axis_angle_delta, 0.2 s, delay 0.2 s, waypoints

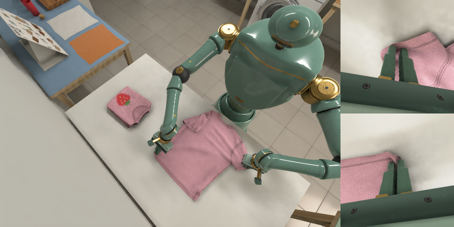R 738 -135 20, 50 0 -86, 0 -100 0, 3. L 450 264 15, 1 0 -100, 31 -95 1, 8. Base. Camera 807 65 948, -28 -31 -91, -70 71 -2

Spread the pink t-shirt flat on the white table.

right position: 0.0 0.0 0.0; rotation: 0.75 -0.66 -0.12 0.5; gripper: 0.1
left position: 0.0 0.1 0.4; rotation: 0.44 0.38 -0.81 0.3; gripper: 1.6
base: 0.0 0.0 0.0
